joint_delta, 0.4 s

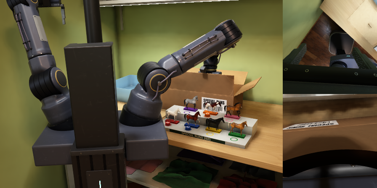R joints 76 44 59 86 -59 71 -151, 401 -515 106, -4 3 -100, 56 83 0, 23. L joints -12 19 1 50 -22 113 5, 457 263 504, 0 0 -100, 0 -100 0, 110. Torso joints 565. Base. Camera -997 -123 565, 95 -3 -30, -4 -100 -4

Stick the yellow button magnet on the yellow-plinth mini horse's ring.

R527402560478589584512497 L501499500504500497500500 T501 B500500500
